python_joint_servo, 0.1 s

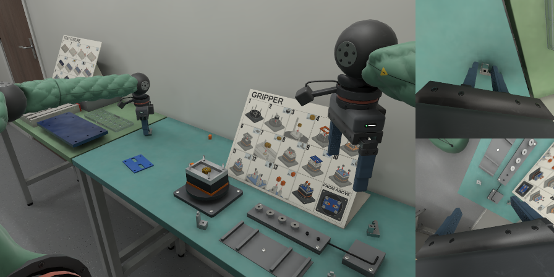R joints 111 72 -92 127 -74 100 -63, 571 -352 1153, 0 0 -100, 87 50 0, 110. L joints 88 41 -100 56 95 -80 -41, 997 481 874, 0 0 -100, 83 56 0, 30. Torso joints 643. Camera 6 -389 1487, 77 44 -46, 47 -88 -5
right.servo_j([1.946, 1.248, -1.609, 2.223, -1.290, 1.743, -1.099])
right.gripper.move(0.110)
left.servo_j([1.541, 0.720, -1.742, 0.982, 1.660, -1.389, -0.716])
left.gripper.move(0.030)
torso.move(0.643)

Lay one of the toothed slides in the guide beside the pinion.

right.servo_j([1.946, 1.248, -1.609, 2.222, -1.290, 1.743, -1.099])
left.servo_j([1.542, 0.719, -1.742, 0.982, 1.660, -1.392, -0.716])
left.gripper.move(0.000)
